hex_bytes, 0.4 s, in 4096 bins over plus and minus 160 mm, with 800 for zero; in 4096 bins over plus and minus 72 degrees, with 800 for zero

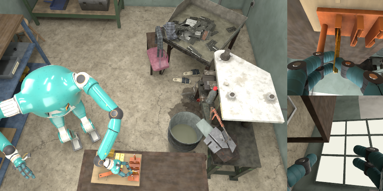R -757 1425 267, 73 18 -66, 13 -98 -12, 60, tips 0 -39 145, 12 38 147, -12 37 146. L -119 1458 302, 75 65 -13, 13 6 99, 0, tips 0 6 145, 12 -7 146, -12 -7 147. Base. Camera 2167, -2 85 52, 100 2 0

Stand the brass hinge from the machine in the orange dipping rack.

80080080080080080087F800800800800800800800800800800800800800800800F328008AF83080075682E800762822800800800
